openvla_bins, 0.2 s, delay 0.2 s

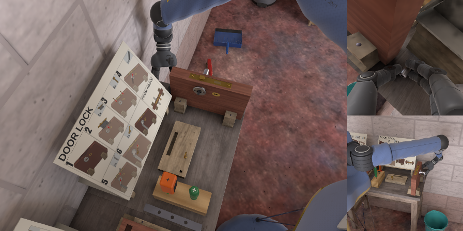R -39 -102 1118, 2 95 32, -93 13 -33, 12, tips 0 -20 176, 15 9 178, -15 20 178. Base. Camera 1769, -5 -46 -89

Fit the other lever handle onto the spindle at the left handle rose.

128 125 130 128 128 128 9 128 128 128 128 128 128 128 128 128 128 128 128
